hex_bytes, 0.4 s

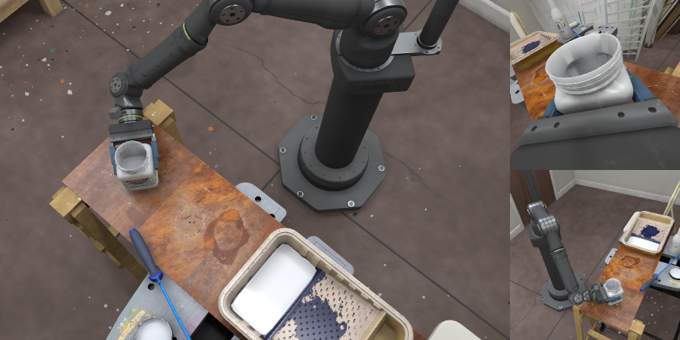R -301 1278 544, 15 26 -95, -99 0 -16, 93. Camera 1350, 1 92 39, 100 -1 0

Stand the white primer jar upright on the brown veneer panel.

8008008007FE8057F6000
